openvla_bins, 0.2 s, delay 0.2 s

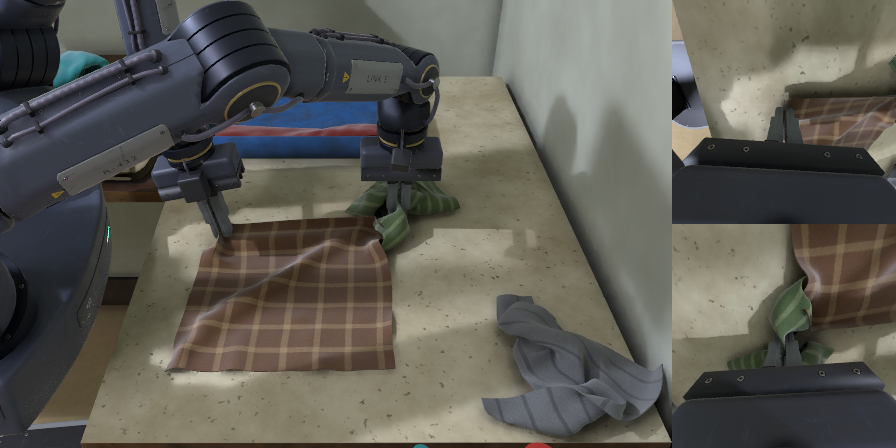R 91 -13 1025, 1 81 58, -100 0 1, 4. L -163 5 987, 23 78 58, 97 -17 -15, 3. Base. Camera 611, 0 -81 -59

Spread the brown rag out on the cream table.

124 127 126 130 128 128 93 128 130 129 128 125 129 59 128 128 128
